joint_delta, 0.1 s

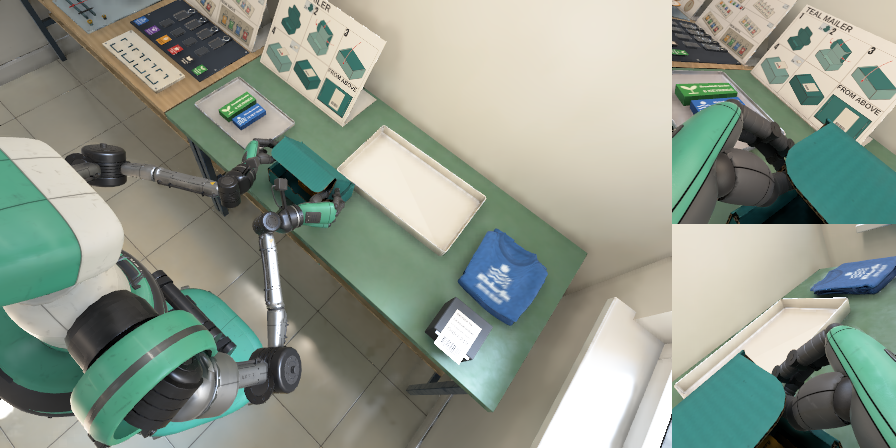R joints 31 23 -45 109 -33 -79 133, 597 -110 128, 83 29 -47, 38 -91 13, 0, tips 17 40 125, 25 55 127, 6 51 124, -10 43 56, -22 42 51. L joints 47 30 -65 107 -24 -87 147, 596 93 122, 84 -28 -47, -38 -91 -14, 0, tips 14 -40 125, 25 -56 126, 7 -53 126, -11 -42 56, -22 -42 51. Torso joints 242. Base. Camera 163 -381 974, 39 22 -89, 66 -74 11

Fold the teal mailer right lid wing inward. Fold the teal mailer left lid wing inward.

R501501500497508502493500t498521491i494479491m500498500r500500500l500500500 L500501501500503502496501t497480492i497513495m498508495r500500500l501501501 B500500500
